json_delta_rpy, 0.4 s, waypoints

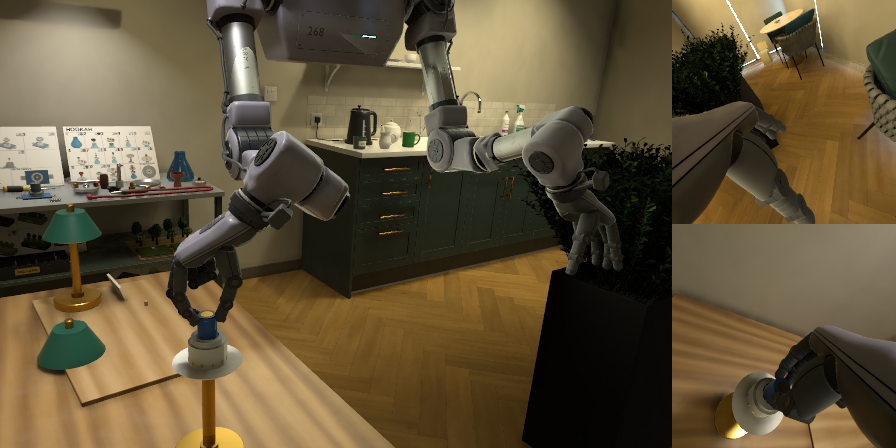R 461 -369 994, 3 1 -100, -29 -96 -2, 17, tips 15 30 124, 22 62 125, 5 63 125, -12 43 56, -28 40 51. L 535 282 1016, 19 -4 -98, 8 -100 5, 96, tips 15 12 123, 26 -105 124, 5 -106 125, -16 -106 122, -40 -102 103. Base. Camera 1093 -501 1303, -86 43 -27, 43 90 5

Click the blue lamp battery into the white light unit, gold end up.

{"right": {"position": {"x": -0.3, "y": -0.1, "z": -14.9}, "grip": 0.03, "thumb": {"thumb_x": 5.0, "thumb_y": 36.0, "thumb_z": -16.5}, "index": {"index_x": -2.0, "index_y": -19.0, "index_z": -8.0}, "middle": {"middle_x": 0.0, "middle_y": -20.0, "middle_z": -10.0}, "ring": {"ring_x": 0.2, "ring_y": 0.1, "ring_z": 0.0}, "little": {"little_x": 0.2, "little_y": 0.1, "little_z": -0.1}}, "left": {"position": {"x": 0.0, "y": -0.2, "z": -0.1}}, "base": {"forward": 0.1, "left": -0.1, "turn_left": 0.0}}
